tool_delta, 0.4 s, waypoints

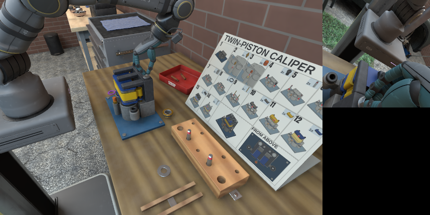R -58 270 540, 0 100 0, -100 0 0, 2, tips 13 32 104, 20 45 104, 5 49 105. Base. Camera 457, -2 62 79, 100 3 0

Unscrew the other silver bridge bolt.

R500500507499500500517t499489500i500513501m501510500 B500500500
